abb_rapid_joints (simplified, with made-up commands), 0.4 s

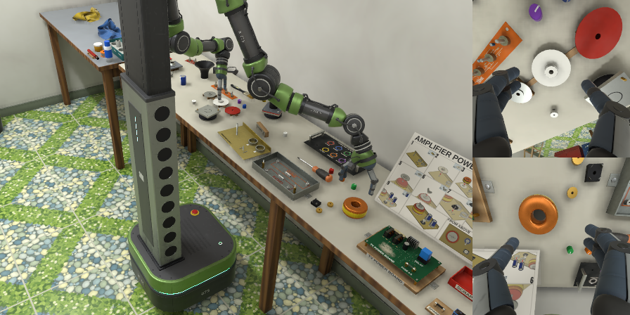R joints 51 18 61 -24 -46 -141, 402 -660 111, 0 2 -100, -20 98 2, 104, tips 0 -61 146, 12 60 147, -12 60 147. L joints 17 1 77 22 -111 34, 396 275 74, 1 0 -100, -65 -76 -1, 97, tips 0 58 145, 12 -56 146, -12 -56 146. Torso joints 839. Base. Camera -698 -1436 1101, 47 67 -58, 83 -55 4
T_ROB_R: MoveAbsJ [50.6,18.3,61.1,-23.9,-46.4,-140.6], v10, fine, tool0;
T_ROB_R: g_MoveTo 103.8;
T_ROB_R: Set_thumb [0.0,-61.3,145.6];
T_ROB_R: Set_index [11.5,59.5,146.7];
T_ROB_R: Set_middle [-11.5,59.5,146.7];
T_ROB_L: MoveAbsJ [16.9,1.2,76.7,22.0,-111.0,34.5], v10, fine, tool0;
T_ROB_L: g_MoveTo 96.6;
T_ROB_L: Set_thumb [0.0,57.5,145.4];
T_ROB_L: Set_index [11.5,-56.2,146.3];
T_ROB_L: Set_middle [-11.5,-56.2,146.3];
Set_torso [838.7];
Set_base [0.0,0.0,0.0];

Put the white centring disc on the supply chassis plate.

T_ROB_R: MoveAbsJ [55.4,21.8,50.2,-13.0,-33.4,-160.2], v150, fine, tool0;
T_ROB_R: Set_thumb [0.0,-60.6,145.4];
T_ROB_R: Set_index [11.5,59.7,146.7];
T_ROB_R: Set_middle [-11.5,59.7,146.7];
T_ROB_L: MoveAbsJ [16.9,1.8,75.8,22.1,-111.1,34.5], v10, fine, tool0;
T_ROB_L: g_MoveTo 97.0;
T_ROB_L: Set_thumb [0.0,58.0,145.5];
T_ROB_L: Set_index [11.5,-56.6,146.2];
T_ROB_L: Set_middle [-11.5,-56.6,146.2];
Set_base [-0.1,-0.1,0.0];
